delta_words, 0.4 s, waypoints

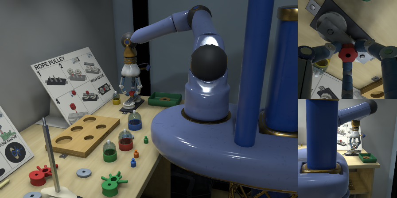R -95 424 1179, 0 100 0, -13 0 -99, 25, tips 0 -19 146, 18 11 146, -18 11 146. Base. Camera 494, -1 36 93, 100 3 0

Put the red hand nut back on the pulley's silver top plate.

R down 3 close 15t500510496i487494494m512492494
